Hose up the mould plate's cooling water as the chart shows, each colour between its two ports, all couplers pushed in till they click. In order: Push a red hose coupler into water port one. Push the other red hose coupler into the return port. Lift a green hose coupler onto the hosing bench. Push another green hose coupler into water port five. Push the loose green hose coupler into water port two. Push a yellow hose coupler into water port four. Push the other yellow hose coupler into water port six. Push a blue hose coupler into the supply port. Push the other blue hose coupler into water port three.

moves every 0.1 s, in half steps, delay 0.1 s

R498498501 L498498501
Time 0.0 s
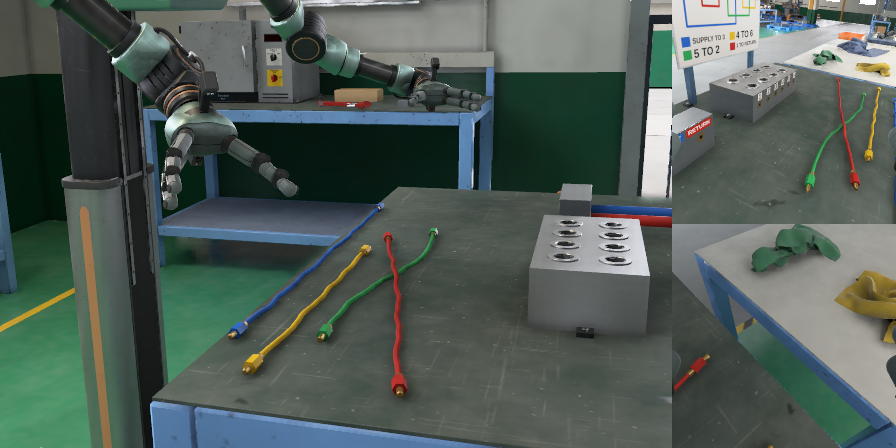C514 R468547483541550423414491449126t500425646i512574647m488574647e391462509 L560546703513509401401496487126t500575645i512426647m488426647e482509740

hold
hold
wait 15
R496498502501502497500t500501500i500499500m500499500 Lt500499500i500501500m500501500
R494504505508508490500t500509500i500491500m500491500 L492500497507502501500t500491500i500509500m500509500
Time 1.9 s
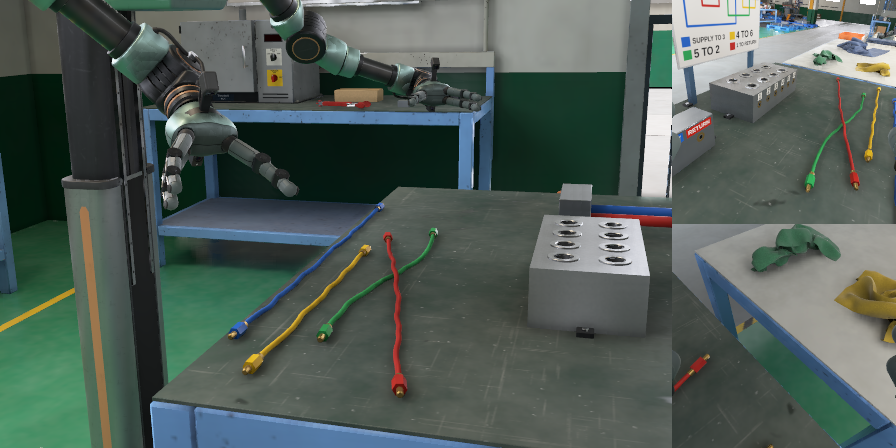C514 R468547483541550423414492449126t500425646i512573647m488573647e390463510 L560546703513509401401496487126t500575645i512426647m488426647e482509740

R491512509519516478500t500512500i500488500m500488500 L486500493516502502500t500488500i500512500m500512500
R491520513527524468500t500511500i500489500m500489500 L479500492525504502500t500489500i500511500m500511500
R490522518534530463500t500508499i500490499m500490499 L476500491529504502500t500491500i500511500m500511500
R492524521537534459500t500507500i500489500m500489500 L474502492531504501500t500493500i500511500m500511500
R495524524537534459500t500506500i500489500m500489500 L473502494530504499500t500494500i500511500m500511500
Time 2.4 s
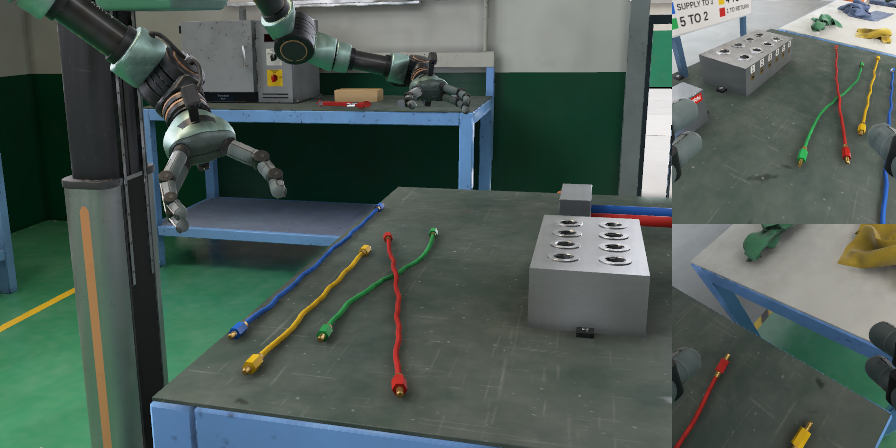C514 R466553487539558428408526471099t500440646i512556647m488556647e386467512 L556547701509530405401496489099t500559646i512443647m488443647e474509747

R498526525538536457500t500506500i500488500m500488500 L474502496532502499500t500494500i500511500m500511500
R499522527537536459500t500507500i500489497m500489497 L476502500531502497500t500494500i500511497m500511497
R502522528537536459500t500508499i500489492m500489492 L478504501531504495500t500493500i500511493m500511493
R504522529537536459500t500508500i500488486m500488486 L480502505530504493500t500492499i500512487m500512487
R507522530537536461500t500509498i500488487m500488487 L479502507530504493500t500491497i500512486m500512486
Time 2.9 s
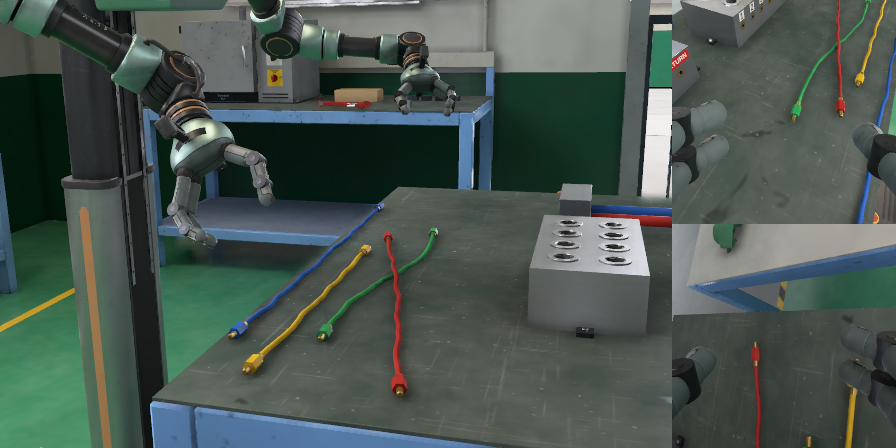C514 R467560494539567436422561516070t500451645i512538640m488538640e379476517 L550549701508555417400502491071t500550646i512462640m488462640e467506755

R508520532537536461500t500509494i500489491m500489491 L480504509531504490500t500491494i500511490m500511490
R510518533537538461500t500509490i500489496m500489496 L482504508530504489500t500491491i500511495m500511495
R510516533538536463500t500510487 L484504509529502487500t500489488i500508499m500508499
R515514533538538463500t500511489 L485504511528502485500t500489489
R516514535538538463500t500509493 L488504512528504483500t500491493
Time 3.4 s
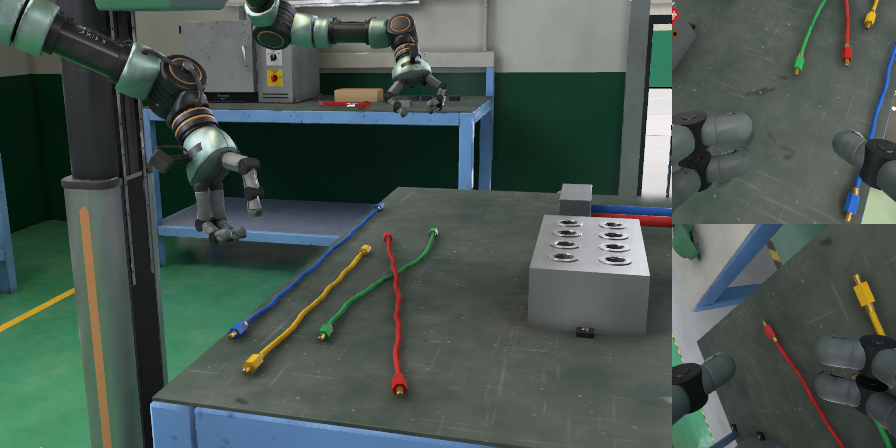C514 R469564501543573446453569555042t500465634i512524631m488524631e376482521 L546551703512573433401512495042t500535635i512476631m488476631e463501761

R519514537540538462500t500507497 L490506511528504483500t500493497
R521510537540538462500t500506500 L492506510527504481500t500495499
R523508536539538465500t500499502 L493506508524504480500t500498501
R523506536540536467500t500503500 L494504507523504479500t500497500
R524506539542538466500 L496504506522504477500t500497500
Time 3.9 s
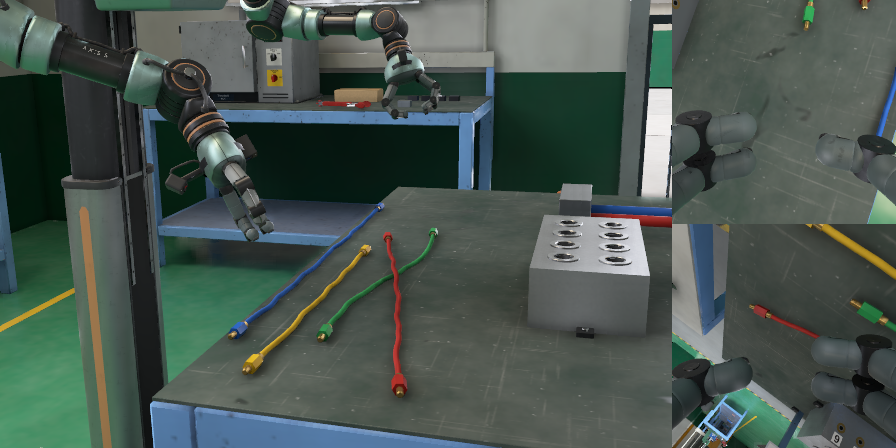C514 R476568512550576458502547588033t500473630i512523631m488523631e374492529 L545553706524585453405530505032t500526630i512477631m488477631e458496766

R525502537542536466500 L498506505520504476500
R528500538543538465500t500502500 L499508503519506474500
R527498536542536468500 L500506500519506474500
R531496539545536469500 L500506496518506472500
R533494538545536469500 L499506494516506473500
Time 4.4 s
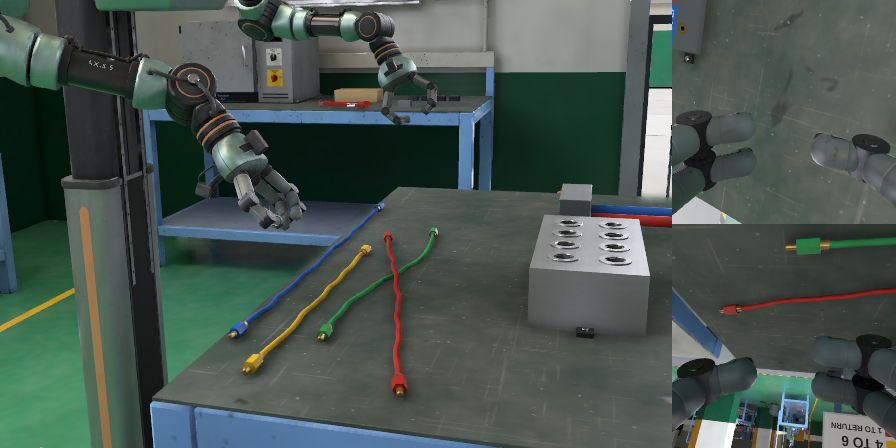C514 R483568522559574469541505591030t500476630i512523631m488523631e373500536 L546555707542584466414549516029t500524630i512477631m488477631e453497766

R534492535546536471500 L499508492514508472500
R534490535546536471500 L500508489514508472500
R534488535546534470500 L498508486512508473500
R534486537548534470500 L496506482511508471500
R536482536549534471500 L495506480510508469500
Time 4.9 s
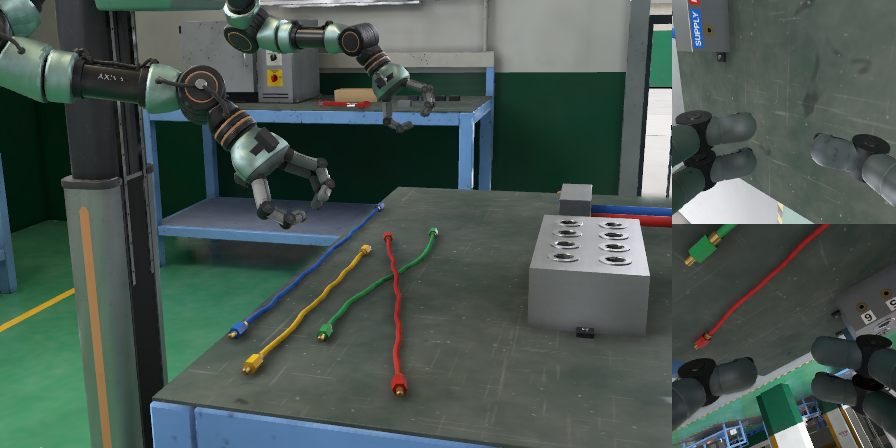C514 R493566532569569479562458566029t500476630i512523631m488523631e374508544 L546557704559576472430565529029t500524630i512477631m488477631e444505761

R536480536549532472500 L495508478510508469500
R536478532549530472500 L492508477508510470500
R534478531549530473500 L491508475507510471500
R531478525543526478500 L490508478505508476500
R522482519532518483500 L493504484503506481500
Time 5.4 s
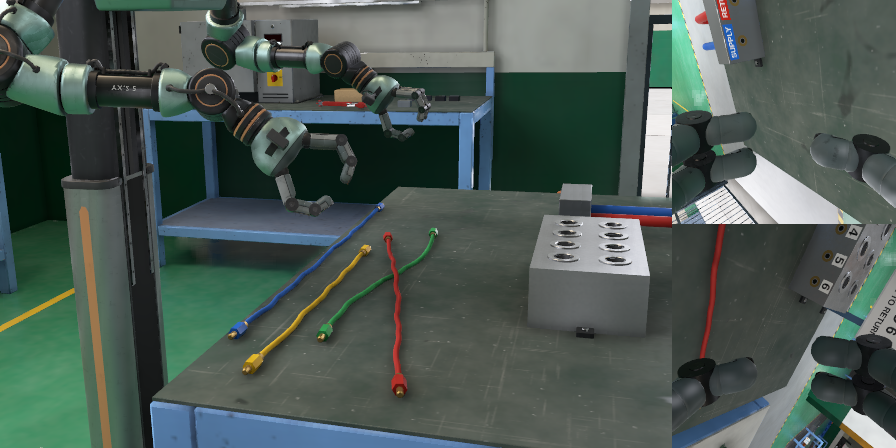C514 R502560540579560486561424522029t500476630i512523631m488523631e377515552 L545559698574561472451578539029t500524630i512477631m488477631e432514751

R512490512517510490500 L494502492
hold
hold
L498500501500500500500
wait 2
R497498499
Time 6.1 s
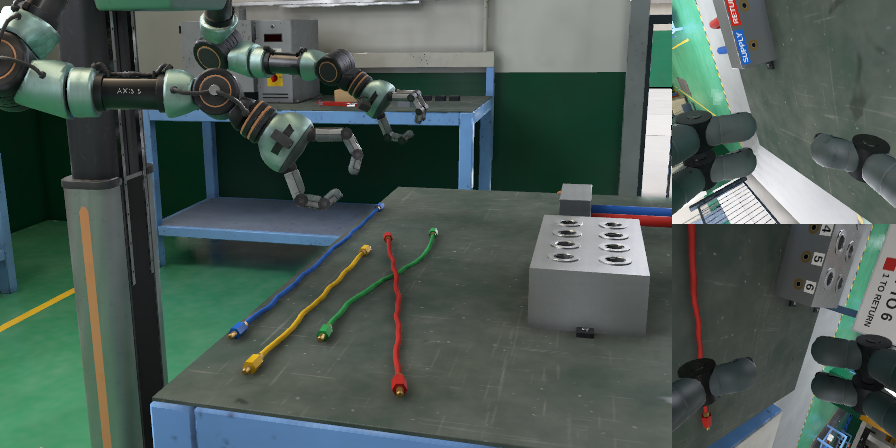C514 R504559542581557487559420513029t500476630i512523631m488523631e378516553 L545559696577557471455580540029t500524630i512477631m488477631e429515749

L498498501
hold
R498498501
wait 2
R498502501 L497502499
R498514501e499514498 L497514499e497516499
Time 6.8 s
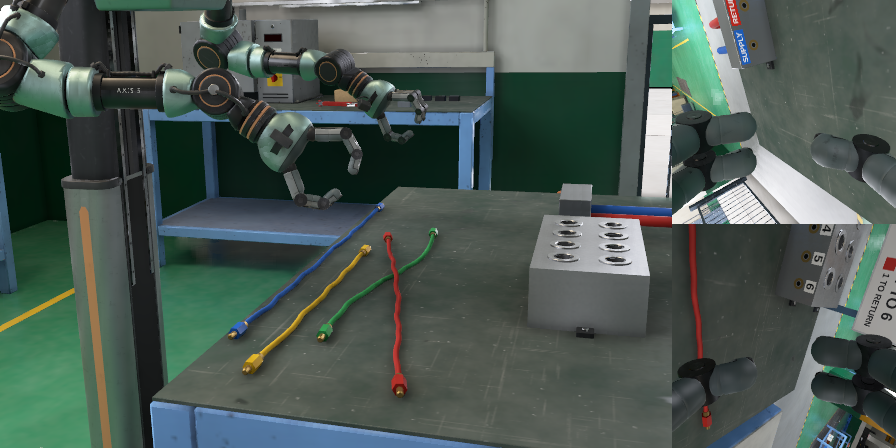C514 R504559542581557487559420513029t500476630i512523631m488523631e377516553 L545559696577558471455580540029t500524630i512477631m488477631e429515748

R498528501502500499500e498528496 L498526501e500530500
R498530501e499532494 L498530501e502532504
R498518501e498520496 L500518500e501520502
hold
hold
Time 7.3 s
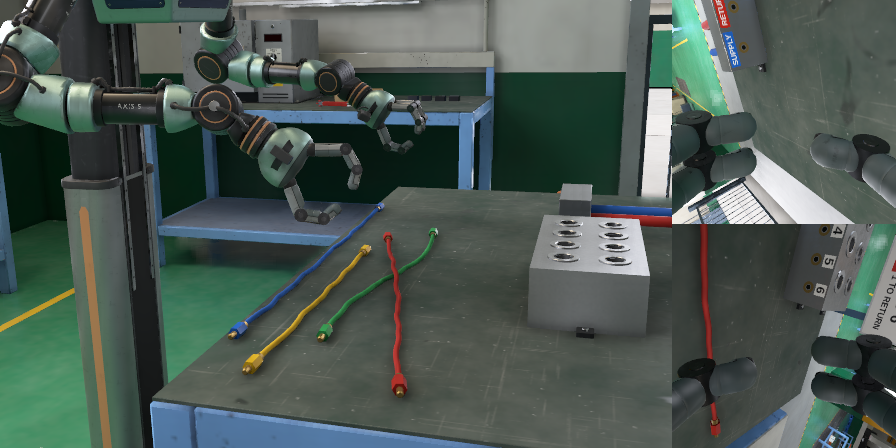C514 R503565542581557487558420513029t500476630i512523631m488523631e377521553 L545565696577557471455580540029t500524630i512477631m488477631e429521749

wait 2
L498498501
B503496499
B509487497
B518475495
B527464492
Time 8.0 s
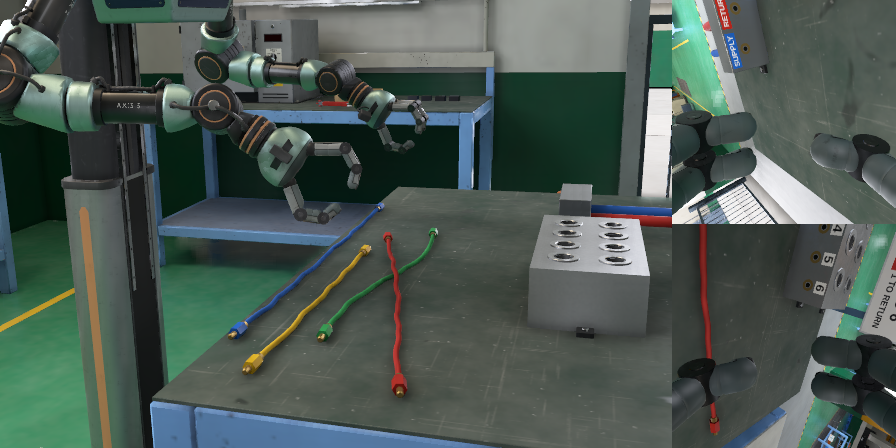C514 R504564539581557486558420513029t500476630i512523631m488523631e379521547 L546565694577557470455580540029t500524630i512477631m488477631e432520743

B533456490
B536451489
B535452490
B533455491
B527463492
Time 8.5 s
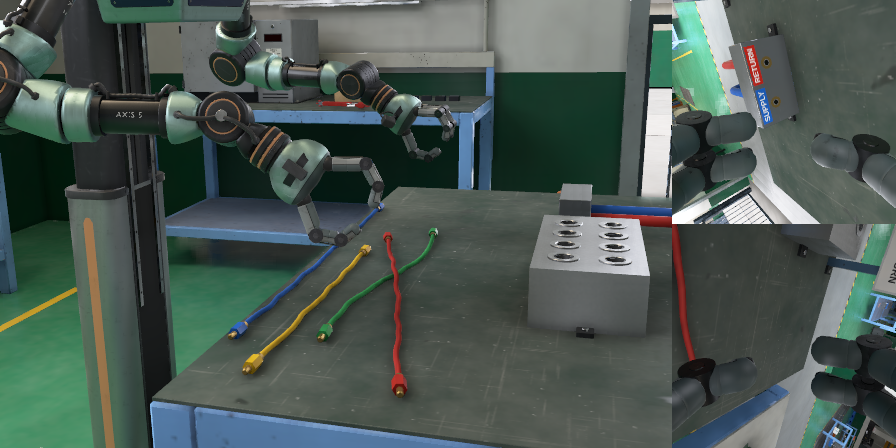C514 R510565510580557484559420510029t500476630i512523631m488523631e384521526 L557565663575558469456580542029t500524630i512477631m488477631e444520720

B518474494
B509487497
hold
hold
hold
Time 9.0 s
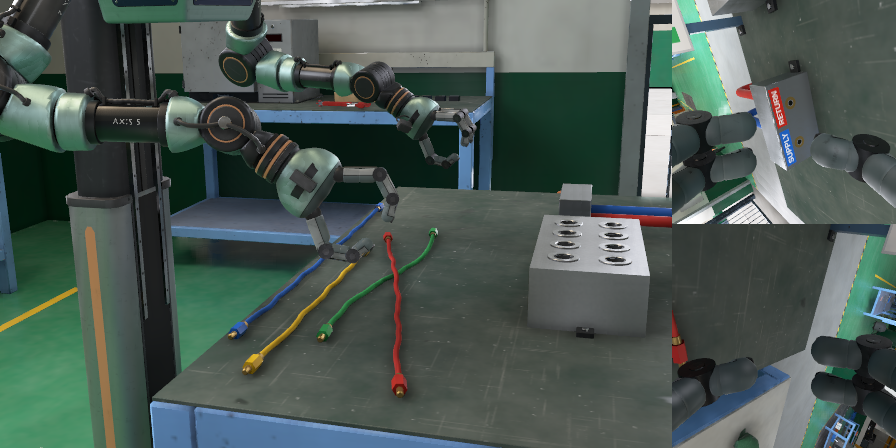C514 R513565494580557483559420509029t500476630i512523631m488523631e387521513 L562565647575558468457580543029t500524630i512477631m488477631e450520707

hold
hold
hold
hold
hold
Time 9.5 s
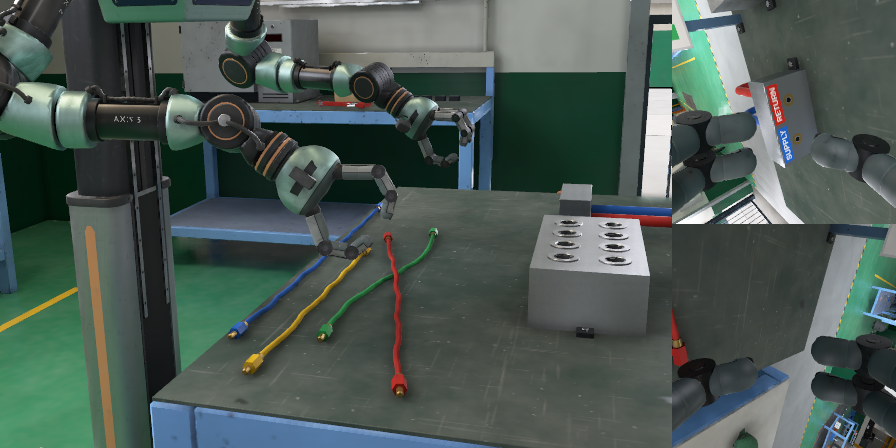C514 R513565495580557483559420509029t500476630i512523631m488523631e387521514 L562565648575558467457580542029t500524630i512477631m488477631e450520706

hold
hold
R502506490504500512500 L483504498498494514500
R504514478508502528500 L463512494500488530500
R508520467512502541500 L444518488501482545500
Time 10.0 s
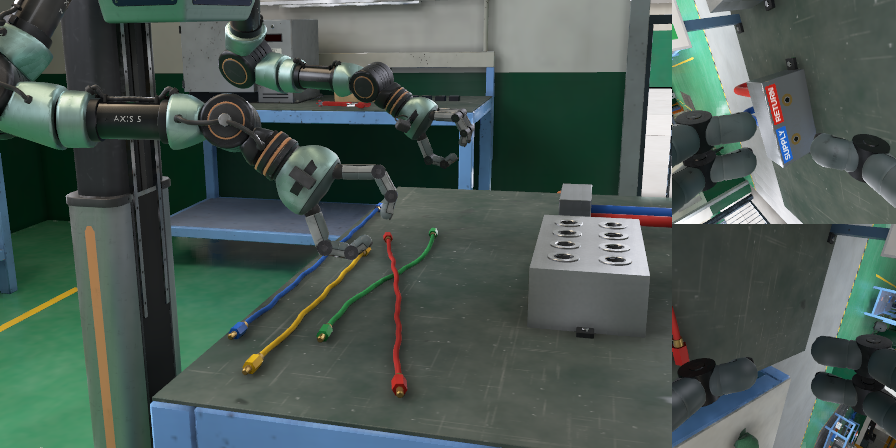C514 R513566495577562484563423508029t500476630i512523631m488523631e391522511 L560566648572562469451577540029t500523630i512477631m488477631e450521706

R508524462513502547500 L435524488501478554500
R508526460513502552500 L433526488501474558500
R508528460514502553500 L429528489503470559500
R509534461515504555500 L429532489507468557500
R509542461515504555500 L429542489512466557500
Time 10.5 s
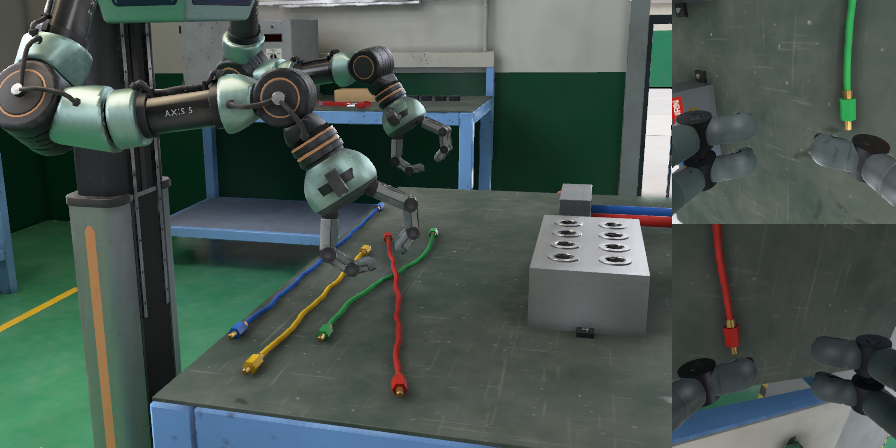C514 R515573485543590491590456500029t500476630i512523631m488523631e415527506 L543573645541589482414545525029t500523630i512477631m488477631e449529691

R508558464513504552500 L431558488514466553500
R508570467511502548500 L435572488514468549500
R505568475508502537500 L448572491513474538500
R502554483504502525500 L461560495511482526500
R496532493501502515500 L478536498507490514500
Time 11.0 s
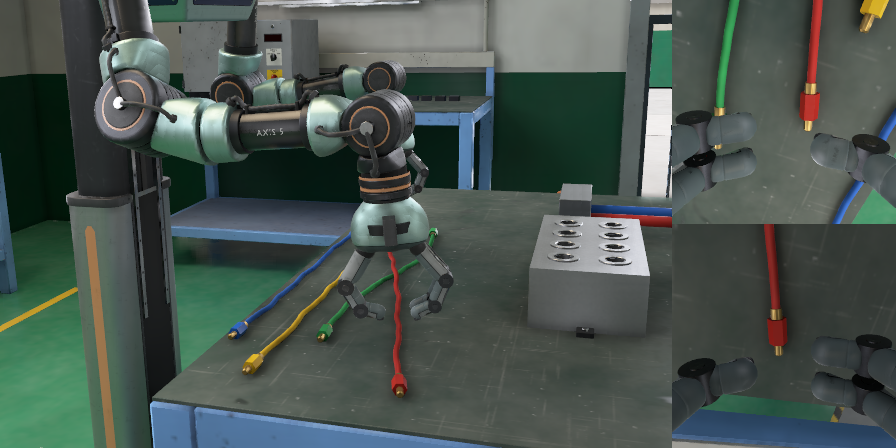C514 R517590476504600500600496495029t500476630i512523631m488523631e443527510 L527590642504600498400504502029t500523630i512477631m488477631e449536669

R497510499
L496500502
hold
R498498501
hold
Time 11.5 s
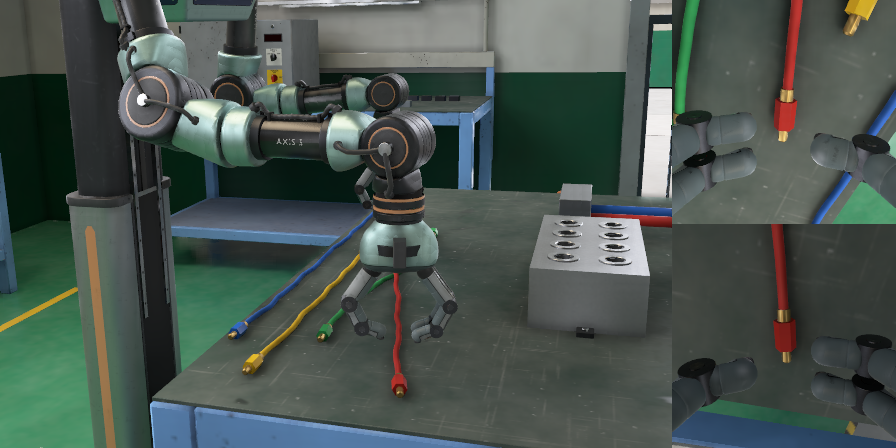C514 R516593476500600500600500495029t500476630i512523631m488523631e445526510 L525593642500600501400500500029t500523630i512477631m488477631e449536668

L501498502
L501498502
hold
hold
R497514504 L498516501498502501500
R497530504500498500500 L496532502498504501500
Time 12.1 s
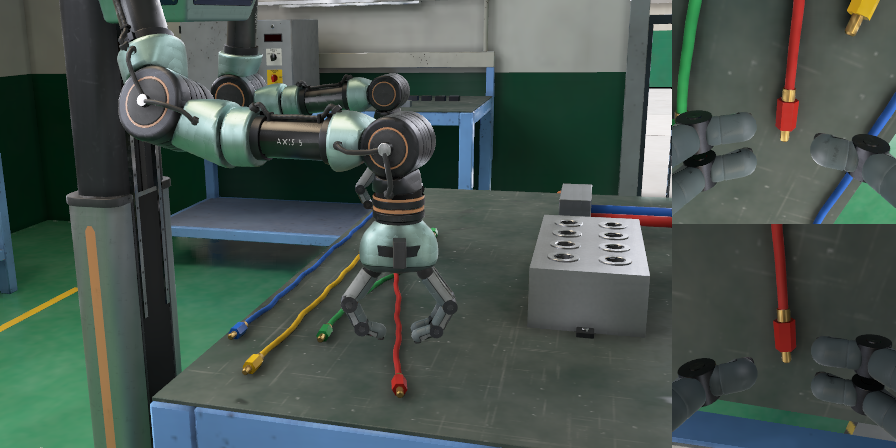C514 R516593476500600500600500495029t500476630i512523631m488523631e445527510 L525593642500600500400500500029t500523630i512477631m488477631e450536668

R500538504 L496540505500506500500
R499536503501498497500 L496540505499506498500
R499540503 L496544502
R496542502 L496544502
R499536503 L498536501
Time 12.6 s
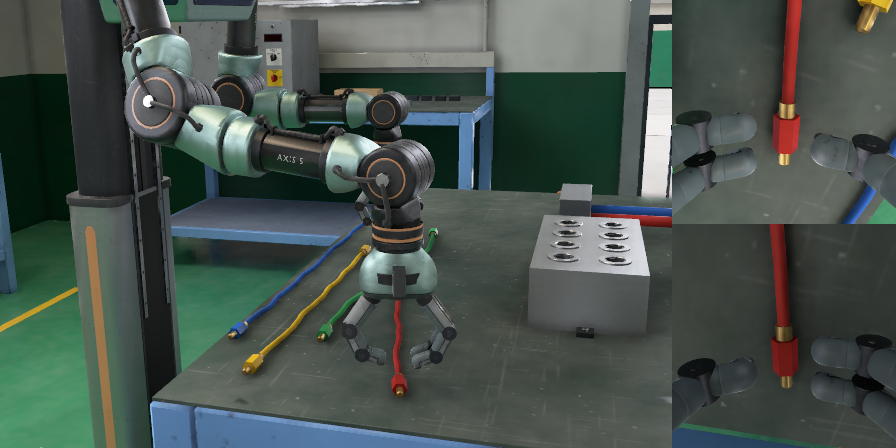C514 R516604476501600501600500496029t500476630i512523631m488523631e448527512 L524604642500600500400500503029t500523630i512477631m488477631e449536667

R498524501t500504500i500496500m500496500 L500524500t500497500i500504500m500504500
R500514500i500495500m500495500 L498516501t500496500i500505500m500505500
R498508501t500504500i500495500m500495500 L498510501i500505500m500505500
R498504501t500503500i500495500m500495500 Lt500497500i500505500m500505500
Rt500503500i500495500m500495500 Lt500497500i500505500m500505500
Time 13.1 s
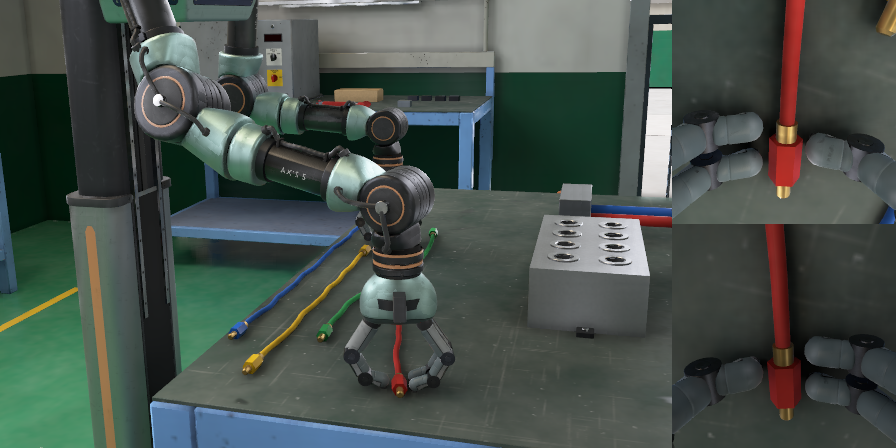C514 R516609476501600501600499496022t500480630i512519631m488519631e449526513 L524609642500600500400500504022t500520630i512481631m488481631e450536667

Rt500503500i500495500m500495500 Li500505500m500505500
Rt500503500i500495500m500495500 Lt500497500i500505500m500505500
Rt500498500i500495500m500500499 Lt500501500i500505500m500500499
Ri500495500m500501500 Li500505500m500499500
Ri500495500 Li500505500
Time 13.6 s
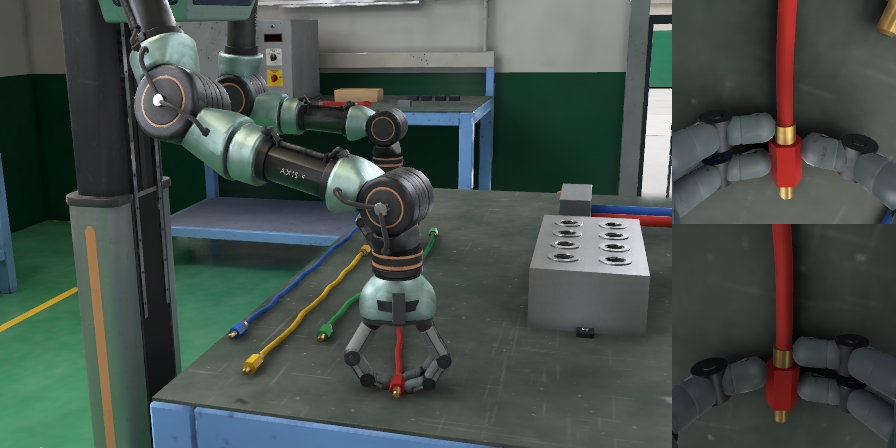C514 R516609476501600500600499496014t500482630i512511631m488515631e450526513 L524609642500600500400500504014t500518630i512489631m488486631e450536667

Ri500495500 Lt500501500i500505500
Ri500495500 Li500505500
Ri500494500 Li500506500
R497492504 L498494501
R498482505i500494499 L497484499i500506499
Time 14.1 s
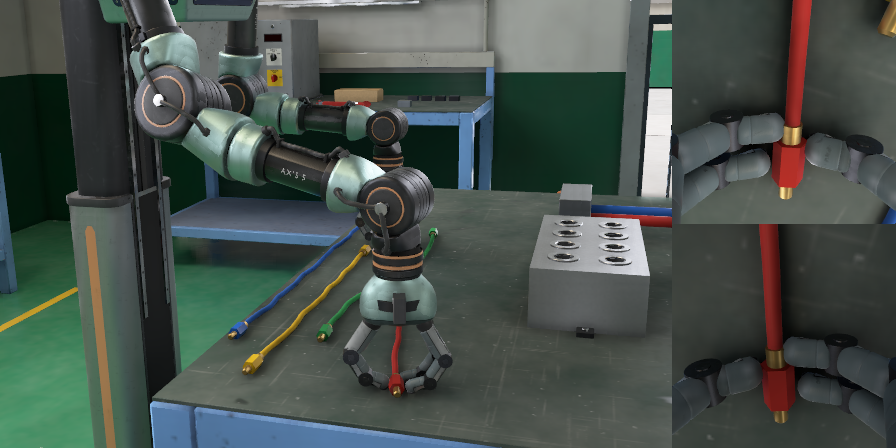C514 R517609476501600500600499496015t500479630i512507631m488515631e450526513 L525609642500600499400500503014t500520630i512493631m488485631e450536667

R498470505t500506498i500497498m500498499 L498472496t500497500i500502499
R497458508t500507497i500497497m500496498 L497458495t500493498i500504497m500503499
R485440515t500508497i500497497 L497436490t500492497m500504498
R469428523i500495497m500497499 L496416488i500505497
R448432529i500495498 L496414488t500494498m500504499
